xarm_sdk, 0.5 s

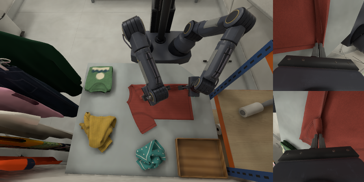R 491 -118 33, -35 -23 -91, 77 48 -42, 4. L 426 147 29, -43 0 -90, -90 -1 43, 2. Base. Camera 830 -150 817, -42 -3 -91, -3 100 -2
right.set_servo_cartesian([491.4, -117.9, 33.2, -155.1, 0.1, 122.3])
right.set_gripper_position(31)
left.set_servo_cartesian([426.4, 147.0, 28.6, 154.5, 0.1, -89.5])
left.set_gripper_position(18)
base.move(0.0, 0.0, 0.0)

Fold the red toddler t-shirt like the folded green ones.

right.set_servo_cartesian([492.2, -117.9, 32.5, -155.2, 0.1, 122.4])
right.set_gripper_position(147)
left.set_servo_cartesian([426.7, 146.7, 28.7, 154.6, 0.1, -89.5])
left.set_gripper_position(134)
